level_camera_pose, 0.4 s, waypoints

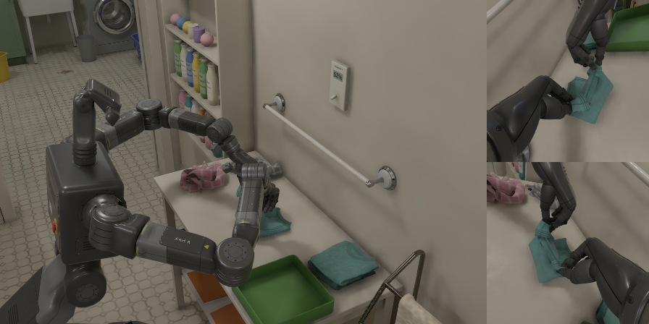R 24 968 1359, -13 99 5, 47 2 88, 0, tips 15 38 125, 20 52 126, 4 54 124, -12 47 122, -28 49 110. L -14 969 1477, -5 99 -12, -96 -2 27, 0, tips 15 -42 125, 23 -55 127, 4 -51 125, -13 -47 122, -28 -49 109. Base. Camera 1841, -1 50 86, 100 2 0
R506742590487599505547502588000t500500500i500500500m500500500r500500500l500500500 L496742619495599488404498527000t500500500i500500500m500500500r500500500l500500500 B500500500

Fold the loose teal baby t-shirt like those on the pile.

R517748594487599502548505587000t504535483i499480491m500493497l500499500 L507748623492599490404495527000t504467483i496521490m501509496
